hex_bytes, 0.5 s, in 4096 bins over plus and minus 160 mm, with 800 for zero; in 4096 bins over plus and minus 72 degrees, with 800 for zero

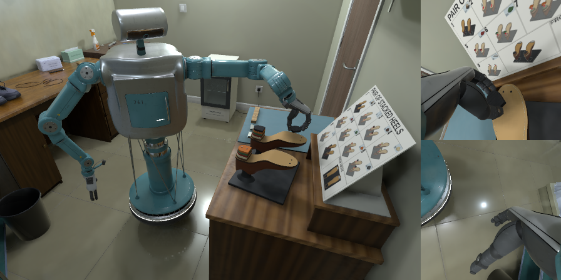R -684 1051 1047, -23 86 46, 21 50 -84, 96, tips 15 -12 123, 21 106 124, 4 106 125. L 370 519 883, 1 100 -1, -99 1 -16, 41, tips 14 -17 124, 24 -71 125, 6 -74 125. Base. Camera 1476, 0 55 83, 100 -1 0

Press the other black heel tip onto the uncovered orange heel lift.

8008008008008008000008008008008008008008008008008A4A657F97FF7FFC5ABB3800800800800800800800800800800800800
